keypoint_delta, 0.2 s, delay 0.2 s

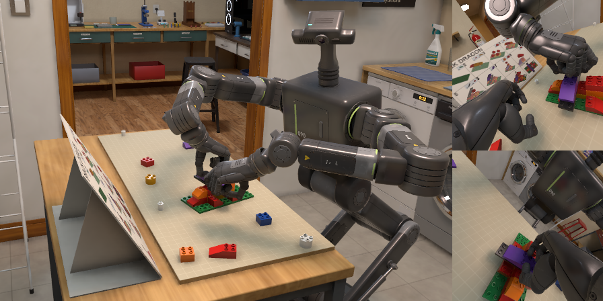R -18 560 1271, 2 100 1, 79 -2 62, 8, tips 17 31 107, 18 62 108, 6 45 65, -10 42 58, -22 41 53. L 13 549 1125, -21 95 22, 97 23 -9, 14, tips 18 -26 107, 17 -67 107, 6 -43 74, -10 -40 66, -21 -39 60. Base. Camera 642, 1 35 94, 100 -4 0

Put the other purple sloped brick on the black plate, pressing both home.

R500503501507500505494501495t500505498i502492496m500500499r500501498l500500499 L500500500504501499495499500t500500500i500500500m499500500r500500499l500500500 B500500500
